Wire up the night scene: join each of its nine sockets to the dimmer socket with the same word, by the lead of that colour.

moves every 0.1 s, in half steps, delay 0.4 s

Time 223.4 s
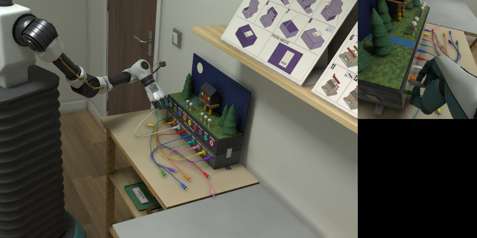C528 R506742729543589517537500407002t517534607i519558608m507544574r490540566l479539560e416702691

Rt504527481i506475480m500500497r500500497l501501497
Rm500500497r500500497
Rm500500497r500500497l500500498
Rm500500497r500500497l500500498
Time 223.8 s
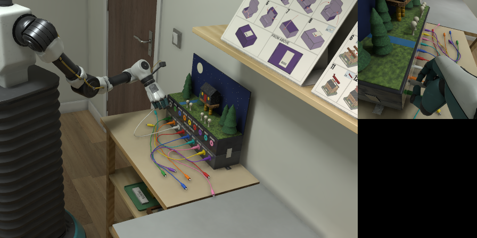C528 R506742729543589517537500407000t518536605i519556606m507544572r490540564l479539558e416702691

hold
Rm500500497r500501498l500501498
R497496499500496500500
R501494497500490500500
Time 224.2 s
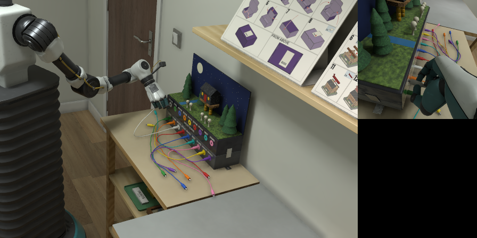C528 R506742729543589517537500407000t518537605i519556607m507544568r490540561l479540555e416702691

R501494497500488500500i506474479m500501498r500501498l500501499
R504494499
R505494502500498500500
R507494506r499502499
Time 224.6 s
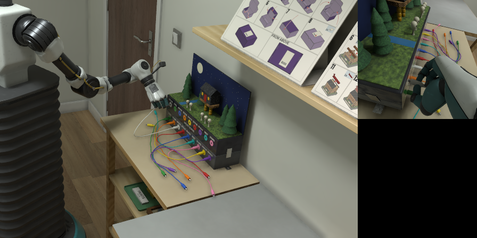C528 R506742729542589518538500408000t518537605i519556607m507544565r490541558l478541552e415702691

R510492509
R511492511
R513492510
R513492510
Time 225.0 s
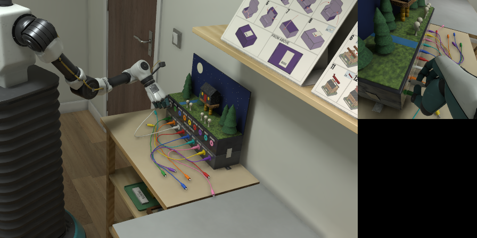C528 R506742729541589519542500409000t517537605i519556607m507545563r490542556l478542551e415703690

R510494509
hold
hold
R501494504
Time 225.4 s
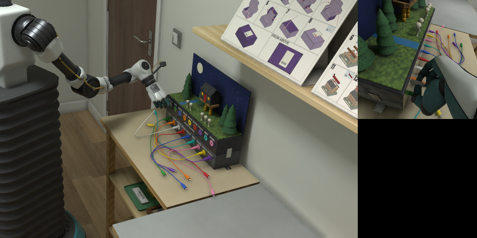C528 R507742729541589519542500409000t516537605i519557607m507545563r490543556l478542551e416702691

R496496500500500500500t504520487i505478485
R496496500t501507496i501491496
Rt499499500i500501500
R496496501t500497500i500503500
Rt500495500i500504499
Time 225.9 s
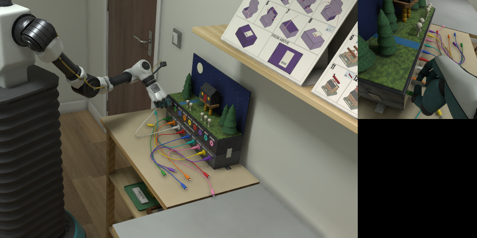C528 R507742729541589519542500409000t517537605i519556607m507545563r490543556l478542551e417701691

Rt500494501i499505500m500499505r500498504l501498503
Rt500497501m500498507r500499504l500499503
Rt501499501m500498507r500498507l500498505
R495492498m500500506r500500504l500499503
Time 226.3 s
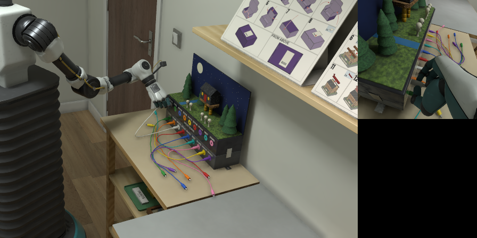C528 R507742729541589519542500409003t517534605i518560608m507545563r490543556l478542551e416702691

R489476494r500500503l500500503
R482456486498498501500t500498500i500502500m499501503r500500502l501500502
R475438463487484505500r500500502
R472434440474468510500i500501500m500500501r500500502l501500501
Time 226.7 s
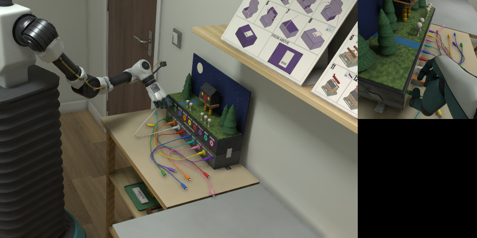C528 R507742730541589519542500409008t517530606i518564608m507543570r490541562l478540556e416702691

R477448425465458514500l500500501
R483464423459454516500r500499501
R489478432463456514500
R490482442468464510500l501499501
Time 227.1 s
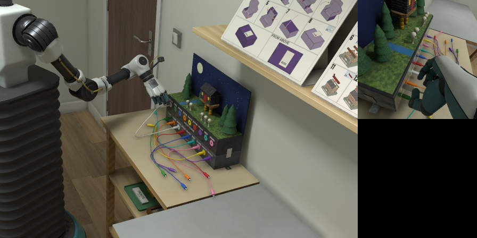C528 R503733725538591517548497412011t517528606i518566608m506543574r490541564l479540558e414704688

R491486454477474507500
R491488467485484506500
R493492481493492503500
hold
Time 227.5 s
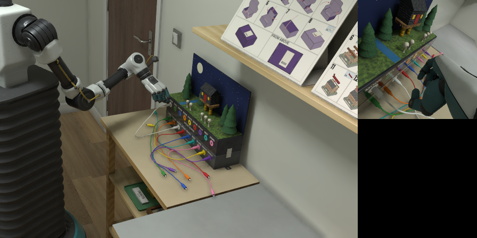C528 R500727710525597503572484433011t517528606i518566608m506543574r490540566l478540559e413710676

hold
R498496501500500500500
hold
B499498500
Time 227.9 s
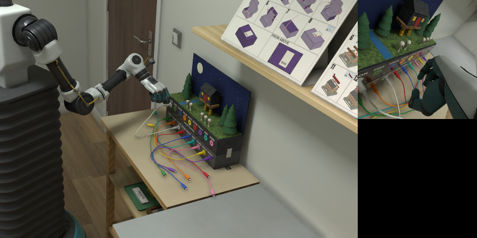C528 R499726704522598497579480442011t517528606i518566608m506543574r490540566l479539560e413712669

B496492500
R499498498 B493484500
B489477500
B485470499
B483465499
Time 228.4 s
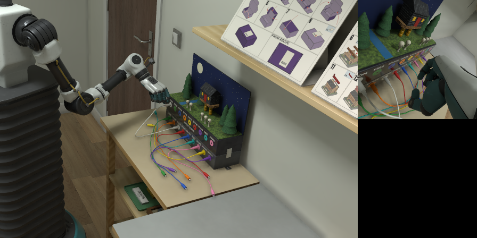C528 R499725704522598496579480443011t517528606i518566608m506543574r490540566l479539560e413712669

B482463499
B482463500
B483464500
B485467500
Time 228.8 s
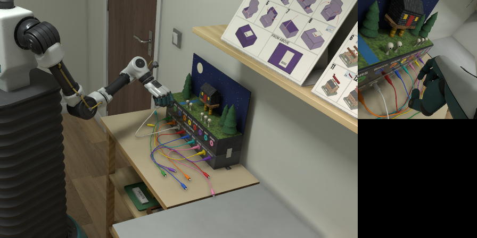C528 R504726693522598496579480442011t517528606i518566608m506543574r490540566l479539560e418712659

B487472499
B490479499
B493487500
hold
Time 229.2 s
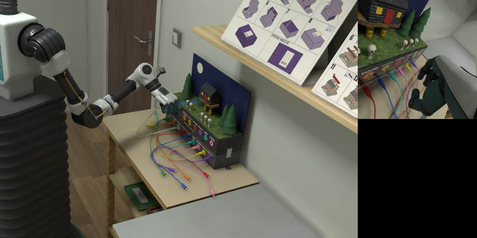C528 R512726677522598497579480442011t517528606i518566608m506543574r490540566l479539560e426712644

hold
hold
hold
hold
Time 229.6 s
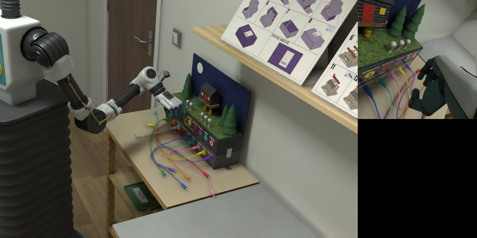C528 R516726668522598497579481442011t517528606i518566608m506543574r490540566l479539560e430712635

hold
hold
hold
hold
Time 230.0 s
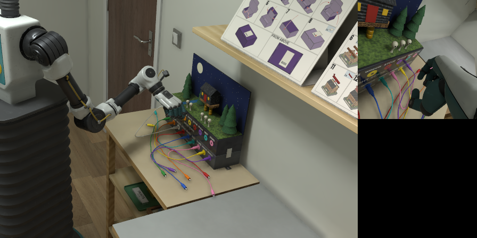C528 R516726670522598496579480442011t517528606i518566608m506543574r490540566l479539560e430712635

hold
hold
R492500479
R483504455498498501500
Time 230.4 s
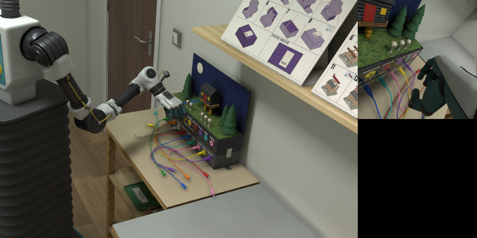C528 R516726669522598497579480442011t517528606i518566608m506543574r490540566l479539560e430712634

R472508423487484505500
R468510405476470509500
R466512402466458513500
R471512413461454515500
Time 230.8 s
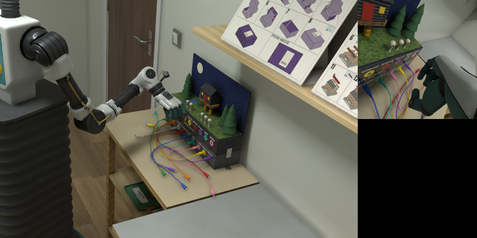C528 R516726667522598496579480442011t517528606i518566608m506543574r490540566l479539560e430712633

R474516422459452516500
R477522430459452516500
R480534437459452516500
R485548444459450516500
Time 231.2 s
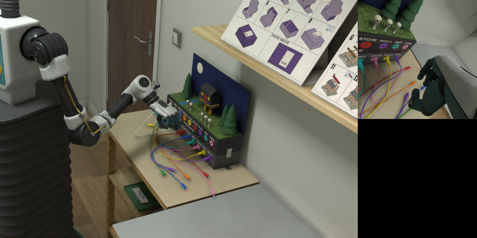C528 R509729648517597484591478464011t517528606i518566608m506543574r490540566l479539560e428715613

R491566454459450516500
R494578464461454515500
R498584477470464512500
R502578489479474508500
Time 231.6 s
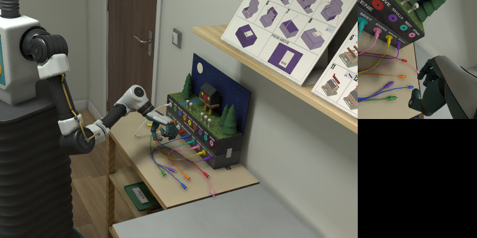C528 R505734634515591462599484502011t517528606i518566608m506543574r490540566l479539560e426711591

R504560494
R503540497
R500518500
hold
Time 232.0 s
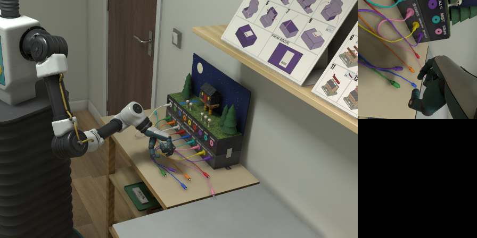C528 R504750626520582447595498532011t517528606i518566608m506543574r490540566l479539560e421709583

R499498503500500500500
hold
hold
hold
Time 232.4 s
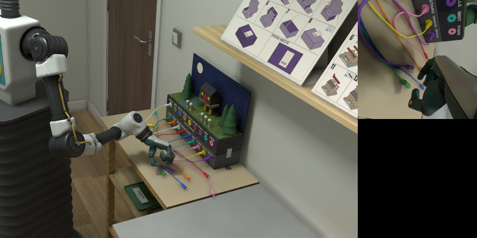C528 R505757625521581445593500536011t517528606i518566608m506543574r490540566l479539560e419710584

hold
R501498502
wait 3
R504510499500492500500t500502499i500498499
R506524493500484500500t501504499i501496499m500500498r500500498l500501498
R505534492500484500500t500501500i500499500m499500500r500501500l500501500
R502534495500488500500t500503499i500497499m500500499r500500499l500500499
R500528500t500499500i500499500m500500501r500500501l500500501
R499518503t500499501i500500501
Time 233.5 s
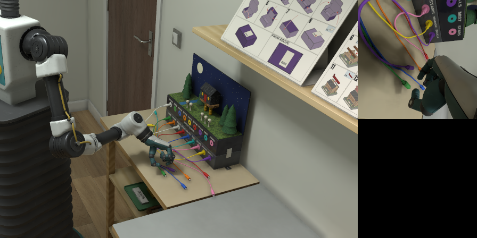C528 R506758625522581446593500537011t517528606i518565608m506543574r490540566l479539560e419710584

R500506504t500499501
hold
Ri500502500
Rt500505500i500495500
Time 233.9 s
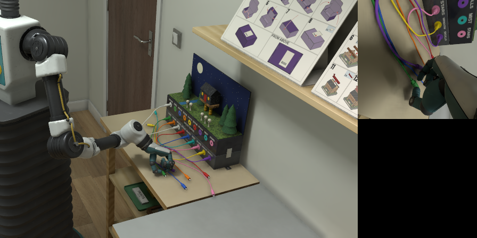C528 R507765624526581448589500545006t517532605i518562607m506543573r490540565l479539559e418710582

hold
Ri501495500
Rt500502500i501495500
Rt500498499i500499499
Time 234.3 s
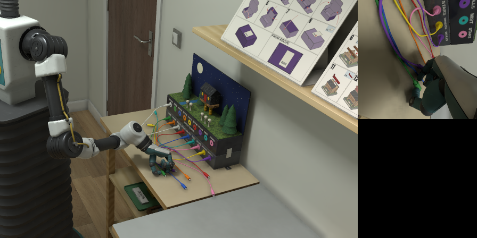C528 R507766624527581448589499545007t517531606i518563608m506543574r490540566l478539560e417710582

Rt501501498i501496498m500500499r500500499l501500499
Rt501505497i501494497m500500497r500500497l501500497
R498500501
Ri501494498m500500497r500500497l501500497
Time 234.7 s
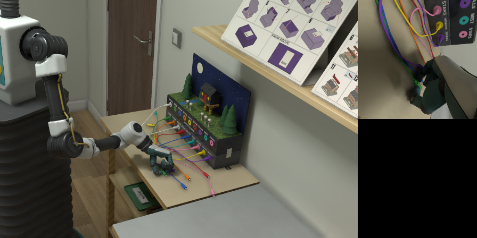C528 R507766624527581448589500545001t517535607i518558608m506543574r490540566l478539560e417710583

Rt500506498m500500497r500500497
Rm500500497l500500498
Ri501493497m500500497r500500497l500500498
hold
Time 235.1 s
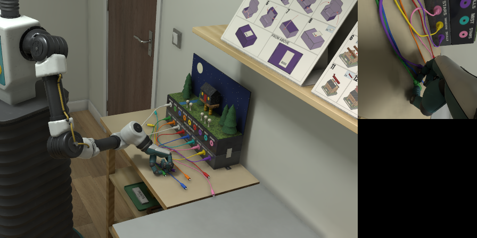C528 R507766624526581448589500545001t518534606i519557607m506543571r490540564l479539557e417710583

Rm500500497r500501497l500501498
R498496501
R496476501m500500497r500501498l500501498
R493448505500494500500
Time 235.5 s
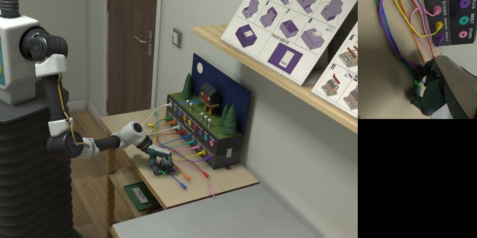C528 R507766624526581448589500545001t518534606i519557608m506543568r490540560l479540555e417710583

R484408515499476498500t500505498i501495498m500501498r500501499l500501499
R468392527500456500500t500503499i500497499m500501500r499502500
R443412552500442500500m500501502r499501501l500500501
R427442573498434501500t501504498i501496497
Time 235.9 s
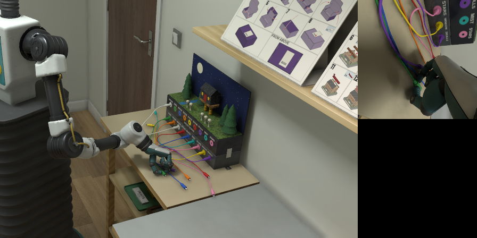C528 R506765624526581448589500545001t518534606i518557608m506543565r490541558l479541552e418710582

R429462588498432501500i501495497
R442468593501430502500t501505498m500500499r500500499
R454472597501430502500t500506497i501494497r500501499l501500499
R463472598501430502500r500501498
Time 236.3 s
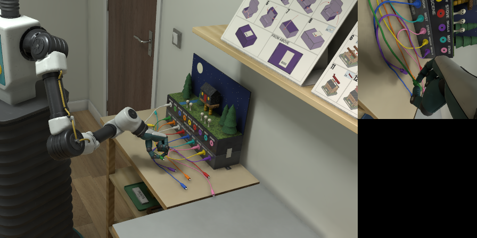C528 R501747630539581456575500566001t517534606i518557609m506544564r490542557l478541552e420701569

R466470601501430502500t500507497i501493497m500500499l500501499
R468470605501430502500
R470470612503430501500i501493496
R479470617503430501500
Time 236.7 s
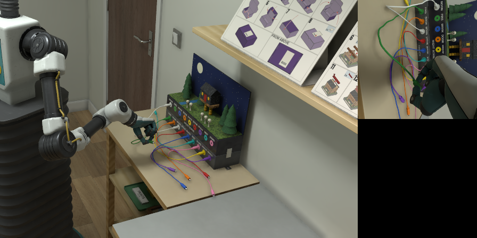C528 R490741648554581478537501593001t518534606i518557608m506545564r490542557l478541552e415702568

R500474622501436502500
R523480626501444502500
R549486627501464502500
R567490622
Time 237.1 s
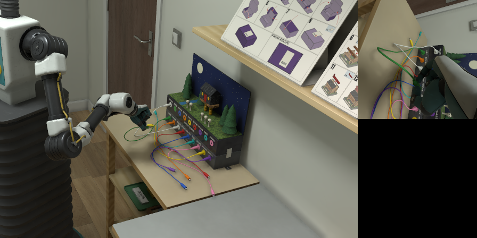C528 R484735668558581505491501600001t517534606i518557609m507545563r490543556l478542551e418707577

R576498612500496500500
R578508601
R569524578
R555536554
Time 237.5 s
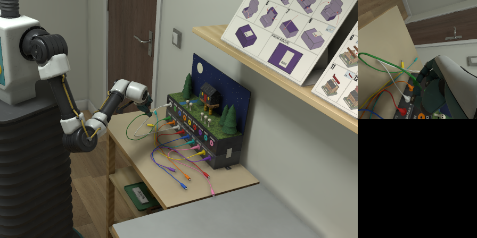C528 R488732693552581526456500590001t517534606i518557609m507545563r490543556l478542551e429713601

R538536531
R523528515
R508514505
Rt501505498i501495497
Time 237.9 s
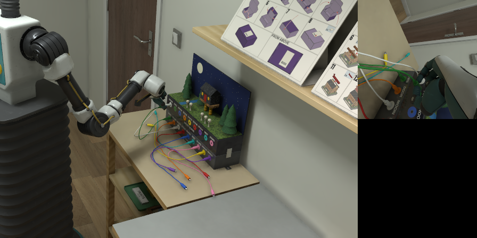C528 R503734713551582527454500589001t517534606i518557609m507545563r490543556l478542551e436711627

Rt501503499i501497498m500500501r500500501l501499501
Rm500500502r500499502
Rr500499502l501499502
Rm500500502
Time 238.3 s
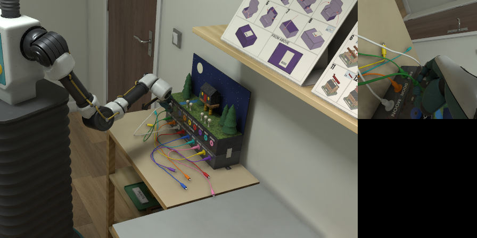C528 R509740717551582527454500589001t517534606i518557609m507545563r490543556l478542551e438709633

hold
R497496497
hold
R497496497
